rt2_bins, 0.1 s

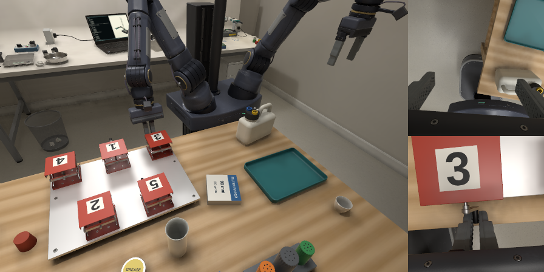R 201 -453 44, 27 -3 -96, -11 -99 -1, 8. L 488 117 349, 0 0 -100, 0 -100 0, 110. Base. Camera 811 -662 556, -63 47 -62, 56 83 6

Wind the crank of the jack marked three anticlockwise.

0 128 127 132 128 128 128 239 128 128 128 128 128 128 0 128 128 128
